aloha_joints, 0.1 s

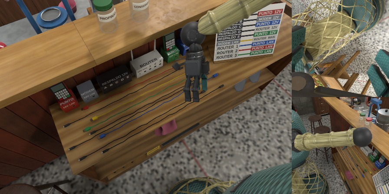R joints 118 48 42 121 -41 -67 15, 484 -173 294, -59 27 -76, 29 -80 -52, 112. Torso joints 803. Base. Camera 293 189 958, 40 -26 -88, -59 -81 -3
[2.057, 0.831, 0.738, 2.106, -0.716, -1.174, 0.253, 1.00, 0.803, 0.000, 0.000, 0.000]

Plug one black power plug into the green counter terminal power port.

[1.997, 0.895, 0.884, 2.122, -0.867, -1.255, 0.423, 1.00, 0.802, 0.000, 0.000, 0.000]
